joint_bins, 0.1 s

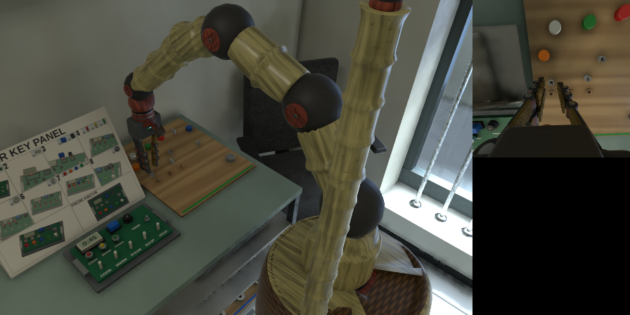R joints -3 33 26 74 0 47 3, 699 36 64, -1 0 -100, 0 -100 0, 25. Torso joints 178. Base. Camera -213 612 946, 53 -57 -63, -72 -70 2

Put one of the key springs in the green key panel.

128 129 128 128 128 127 128 48 128 128 128 128
